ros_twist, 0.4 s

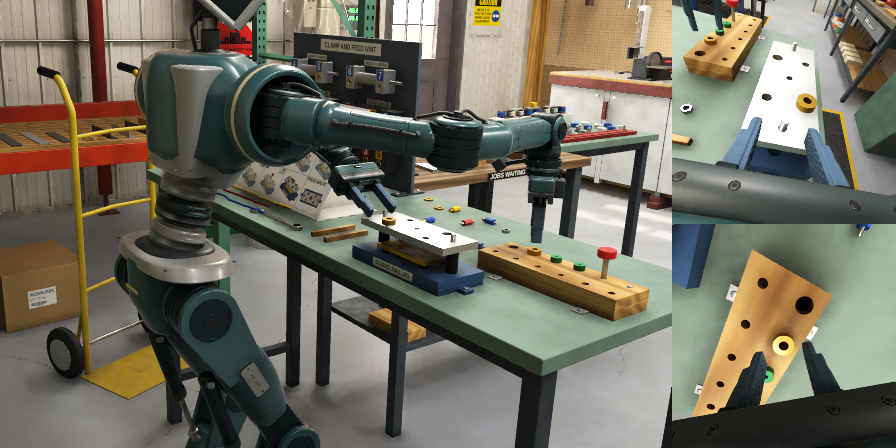R 517 -439 83, 0 -2 -100, 77 64 -2, 42. L 320 -186 102, -1 -88 -48, -100 1 0, 50. Base. Camera -656 -1355 506, 57 77 -28, 81 -59 3

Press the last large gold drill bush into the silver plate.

right_twist: {linear: {x: -0.001, y: 0.001, z: -0.041}, angular: {x: 0.00, y: 0.00, z: 0.00}}
right_gripper: {position: 0.042}
left_twist: {linear: {x: 0.000, y: 0.000, z: 0.000}, angular: {x: 0.00, y: 0.00, z: 0.00}}
left_gripper: {position: 0.050}
cmd_vel: {linear: {x: 0.000, y: 0.000}, angular: {z: 0.000}}
